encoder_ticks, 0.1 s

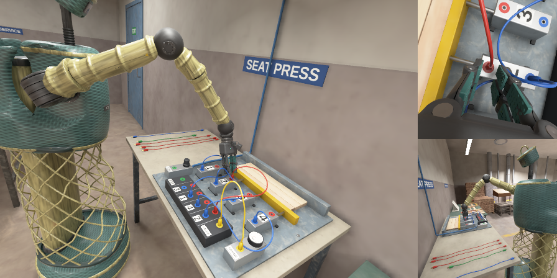R joints 119 -2 18 84 -60 -43 116, 882 -127 101, 21 -34 -91, -86 -51 -1, 27. Torso joints 717. Base. Camera 688 -1067 649, 6 92 -38, 99 -1 12
3404,2026,2248,3005,1368,1555,3372,27,717,0,0,2048

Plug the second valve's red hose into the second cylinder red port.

3443,2046,2272,3016,1379,1518,3344,39,717,0,0,2048
